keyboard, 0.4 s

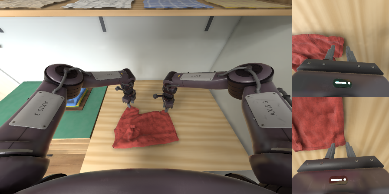R 148 625 406, 1 100 -4, -13 4 99, 34. L -119 627 449, 0 100 -2, 43 2 90, 37. Base. Head 0 50. Camera 1486, 0 77 64, 100 0 0

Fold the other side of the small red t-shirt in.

R> a2 f1 w5 i2 L> f2 w4 i1 e2 x3
